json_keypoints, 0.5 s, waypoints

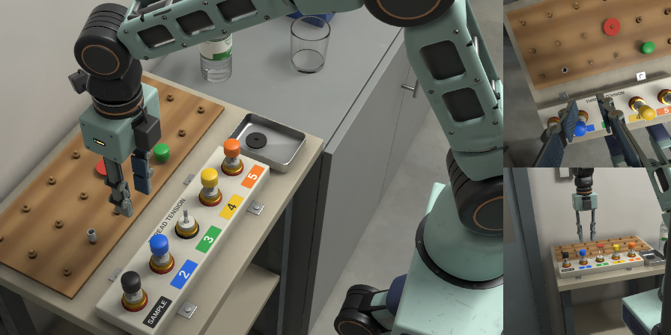R 506 117 127, 1 0 -100, -13 -99 -1, 36. Camera 115 690 961, 22 -62 -76, -94 -35 1
{"arm": {"points": [504.0, 116.9, 246.9, 509.4, 145.2, 127.0, 501.9, 89.3, 126.7]}}

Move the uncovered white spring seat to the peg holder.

{"arm": {"points": [437.7, 89.2, 218.2, 441.9, 116.4, 98.1, 434.6, 60.4, 98.4]}}
